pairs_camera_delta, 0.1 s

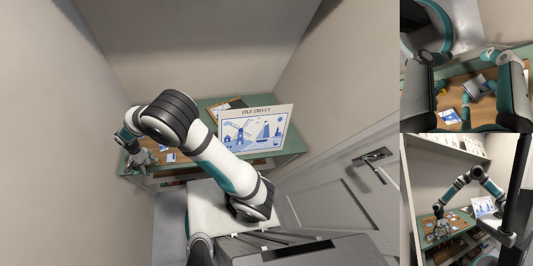R -310 191 770, 8 70 71, -41 -63 66, 96, tips 0 -55 147, 52 -17 147, 34 46 147, -34 45 146, -52 -17 147. Base. Head -8 56. Camera 778, 0 -56 -83

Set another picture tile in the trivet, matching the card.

position x=+0 y=+1 z=+2 rotation rx=-0.2 ry=+0.2 rz=-0.2 grip=-4 thumb thumb_x=+0 thumb_y=+3 thumb_z=+0 index index_x=-2 index_y=+0 index_z=+0 middle middle_x=-3 middle_y=-3 middle_z=+0 ring ring_x=+3 ring_y=-2 ring_z=+0 little little_x=+2 little_y=+1 little_z=+0 | base forward=+0 left=+0 turn_left=+0.0 | head pan=-0.1 tilt=+0.0
